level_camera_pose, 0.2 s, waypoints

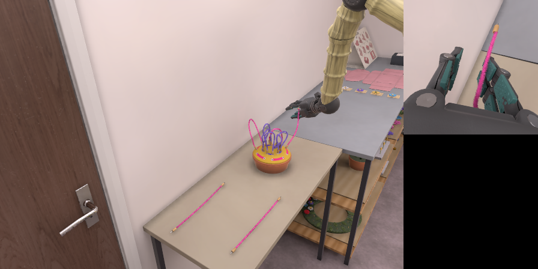R 408 659 1401, -41 46 79, 51 83 -22, 38. Base. Camera 847, -4 48 88, 100 8 0
R602665600459546579551583478038 B500500500

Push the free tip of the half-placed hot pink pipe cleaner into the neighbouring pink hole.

R602665600459546579551583478046
